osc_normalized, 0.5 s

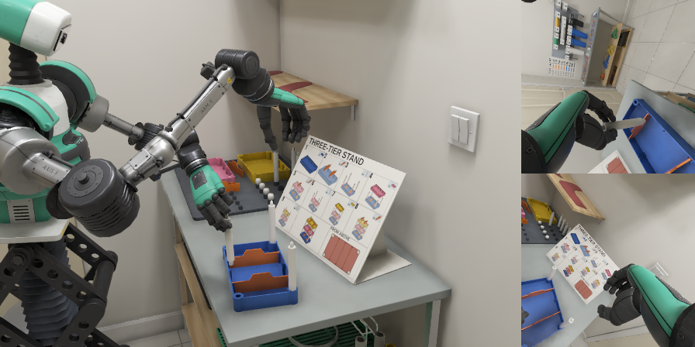R 553 -176 398, 12 10 -99, 75 64 16, 29, tips 15 25 124, 21 69 125, 4 69 125, -12 70 122, -28 72 109. L 427 -107 186, 53 0 -85, 8 100 5, 11, tips 15 -30 124, 24 -55 125, 6 -58 125, -10 -42 59, -21 -40 53. Base. Camera 380 -1168 694, 12 93 -34, 99 -14 -4

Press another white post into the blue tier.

[0.000, 0.000, 0.000, 0.000, 0.000, 0.000, 0.38, 0.000, 0.000, 0.000, 0.000, 0.000, 0.000, 0.000, 0.000, 0.000, 0.000, 0.000, 0.000, 0.000, 0.000, 0.000, 0.054, -0.437, -0.126, 0.001, 0.018, -0.202, 1.00, 0.000, 0.000, 0.000, 0.000, 0.000, 0.000, 0.000, 0.000, 0.000, 0.000, 0.000, 0.000, -0.003, -0.006, -0.006, 0.000, 0.000, 0.000]
